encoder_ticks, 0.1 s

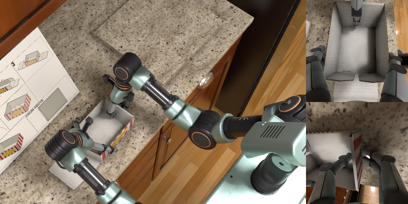R joints 34 -13 75 3 -108 96, 577 -87 941, -1 23 -97, 3 -97 -23, 21, tips 0 -19 145, 12 19 146, -12 19 147. L joints 29 -9 80 30 -102 14, 567 37 960, 3 -60 -80, -100 -4 -1, 126, tips 0 82 141, 12 -81 143, -12 -81 142. Torso joints 788. Base. Camera 86 456 2425, 25 -39 -89, -77 -63 6
2436,1901,2898,2080,817,3143,21,0,-19,145,12,19,146,-12,19,147,2377,1949,2959,2384,883,2212,126,0,82,141,12,-81,143,-12,-81,142,788,0,0,2048

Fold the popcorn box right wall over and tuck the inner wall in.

2436,1901,2896,2080,818,3144,18,0,-18,145,12,15,146,-12,15,147,2378,1951,2954,2388,884,2213,126,0,81,142,12,-82,143,-12,-78,144,787,0,0,2048
